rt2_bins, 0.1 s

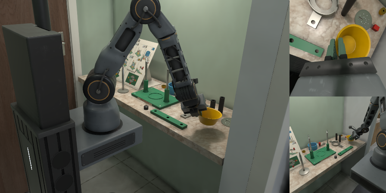R 438 -170 83, 67 15 -73, 54 -77 34, 8. Base. Camera -402 -776 591, 60 69 -40, 76 -65 2

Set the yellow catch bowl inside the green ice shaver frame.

0 125 142 134 128 128 141 255 128 128 128
